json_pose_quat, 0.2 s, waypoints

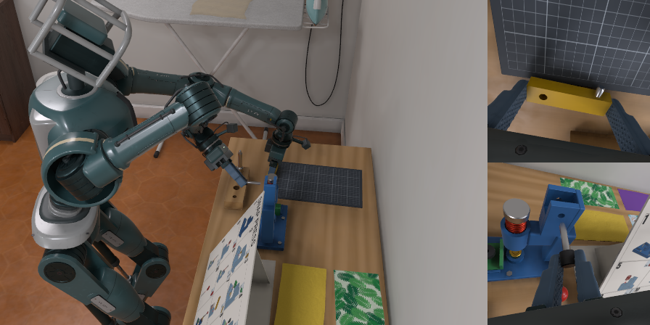R 438 -57 206, 60 -52 -62, -21 -84 50, 15. L 577 211 26, -17 8 -98, -37 -93 -1, 91. Base. Camera 297 -1214 1173, 10 79 -61, 99 -12 1
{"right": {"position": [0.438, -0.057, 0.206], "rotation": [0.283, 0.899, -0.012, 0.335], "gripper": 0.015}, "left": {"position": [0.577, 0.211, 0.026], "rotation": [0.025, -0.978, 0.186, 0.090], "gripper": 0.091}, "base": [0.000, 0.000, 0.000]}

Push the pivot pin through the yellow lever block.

{"right": {"gripper": 0.000}, "left": {"position": [0.579, 0.210, 0.035], "rotation": [0.014, -0.978, 0.196, 0.072], "gripper": 0.082}}
